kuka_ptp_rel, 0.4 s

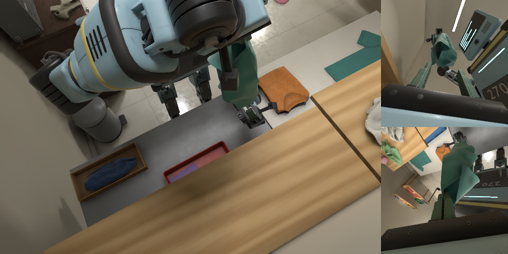R joints 138 21 -77 71 147 -95 86, 362 -10 693, -25 58 -78, -30 -81 -50, 2. L joints 15 -5 -15 90 154 -83 -100, 355 60 343, -5 -37 93, -100 5 -4, 59. Torso joints 500. Base. Camera 610 -234 1045, -35 13 -93, 47 88 -6

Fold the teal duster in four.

R: PTP_REL {A1 -0.18, A2 0.04, A3 -0.05, A4 0.02, A5 -0.02, A6 0.02, A7 -0.09}
R: GRIP(3.0)
L: PTP_REL {A1 -0.05, A2 -0.21, A3 -1.43, A4 3.09, A5 1.44, A6 4.73, A7 -10.96}
L: GRIP(49.9)
